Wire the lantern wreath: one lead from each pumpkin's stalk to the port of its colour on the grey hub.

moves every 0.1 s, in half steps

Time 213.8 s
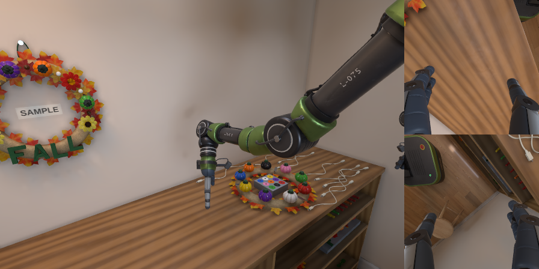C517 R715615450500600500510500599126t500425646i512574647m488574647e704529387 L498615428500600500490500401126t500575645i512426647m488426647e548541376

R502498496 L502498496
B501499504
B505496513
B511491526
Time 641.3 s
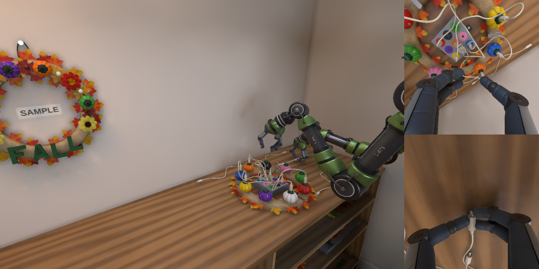C517 R651654572498600503547503412005t500488627i512510630m488512630e718607491 L575599499486594530404480519030t500524645i512477647m488477647e633611430

R492376494 L508496532514494478500
R490366494502500501500 L509496536515494474500
R487358495504502500500 L511498537516494472500
R485352494508506501500 L510496539516494472500
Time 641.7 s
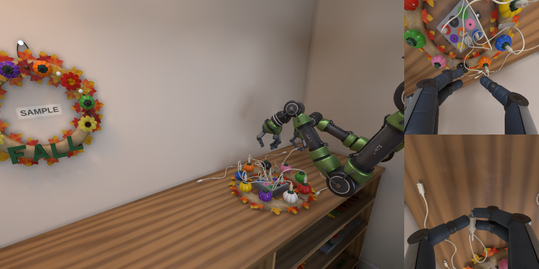C517 R649632571498600504547505412005t500488627i512510630m488512630e715605494 L576599505498593538401492514030t500524645i512477647m488477647e630610433

R483350493511510500500 L511496541518494473500
R482350490516512502500 L511496541518494473500
R480348490521516502500 L511496541519494471500
R482348490526520504500 L511498541519494471500
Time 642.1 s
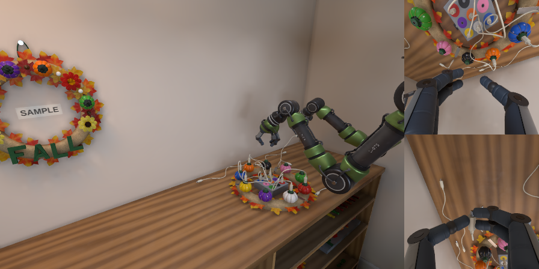C517 R646609571498599512542512410005t500489627i512510630m488512630e708601497 L578598512511588546401506511030t500524645i512477647m488477647e627608435

R483348489531524504500 L510496543519492471500
R486352488535526504500t500507497i500493496m500492496 L510496543519492471500
R488358486539528505500 L510496543517492470500
R493366486542530504500 L511498541517494470500
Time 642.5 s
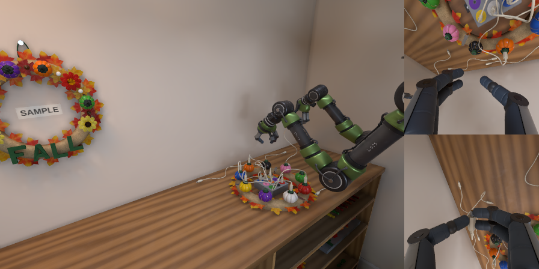C517 R643586570498595530529529409005t500488628i512510630m488511630e700596497 L580598519522580555403521508030t500524645i512477647m488477647e625606437

R498376488542532504500 L511498541517494470500
R503386488542532504500 L513498542519494471500
R510394487543532505500 L513498542519494471500
R516402487543532507500 L513498542519492471500
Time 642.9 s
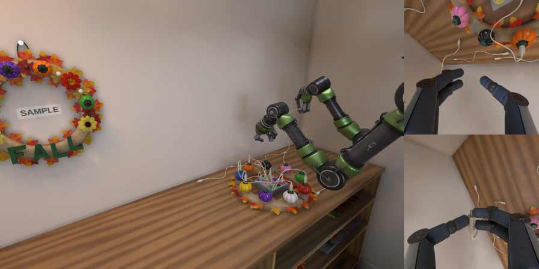C517 R643567569502586551513550414005t500488628i512510629m488511630e693592494 L581598526532570563407536508030t500524645i512477647m488477647e623605437

R525408487543532507500 L512496544518492473500
R531414487543532505500 L512496544518492473500
R542420487543532505500 L512498544518494473500
R556424486543530505500 L513498542519494471500
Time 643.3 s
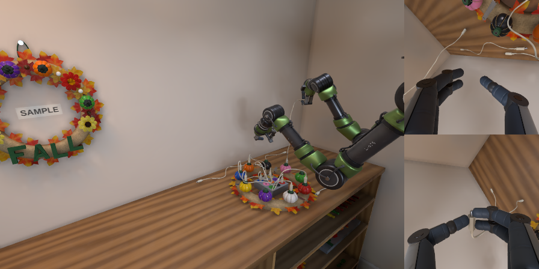C517 R647553567510572568497569427005t500488628i512510629m488511630e689592490 L583597534539558571413549508030t500524645i512477647m488477647e622605438

R573432485542530504500 L513498542517494470500
R592438482542530504500 L514498540516492472500
R614448482537528505500 L512498540515492474500
R626460483531524504500 L511498535514494476500
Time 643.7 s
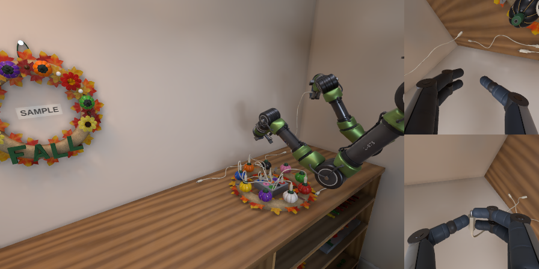C517 R660543565519556580485583446005t500488628i512510629m488511630e692595487 L585597541545545577421561510030t500524645i512477647m488477647e622604438

R632474485523518503500 L509498525511496483500
R627486486517514501500
R614494487
R599498487506506500500
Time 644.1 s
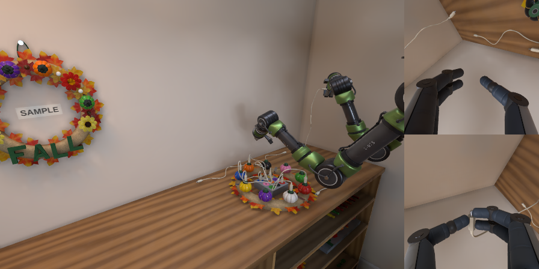C517 R680539563525548584479588456005t500488628i512510629m488511630e701601486 L585597544547538580426566512030t500524645i512477647m488477647e622604439

R568500492
R539500495
hold
hold
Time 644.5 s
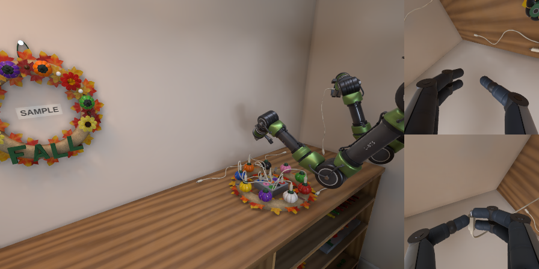C517 R688539563526547584479588458005t500488628i512510629m488511630e705604485 L586597544547538580426566512030t500524645i512477647m488477647e622604439

hold
L503498499
hold
hold
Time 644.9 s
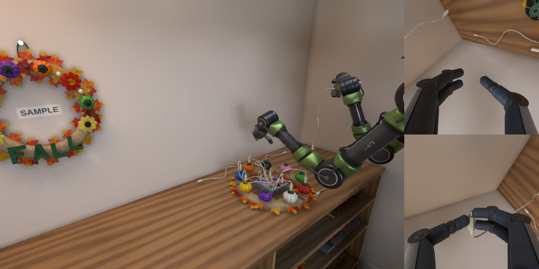C517 R688539563526547584479588458005t500488628i512510629m488511630e705604485 L585597544547538580426566512030t500524645i512477647m488477647e622604439

hold
hold
hold
hold
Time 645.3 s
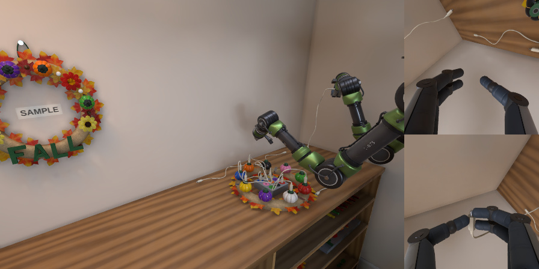C517 R688539563526547584479588458005t500488628i512509629m488511630e705604485 L586597544547538580426566512030t500524645i512477647m488477647e622604439

hold
Rt500508495i500494497m500491495
hold
hold
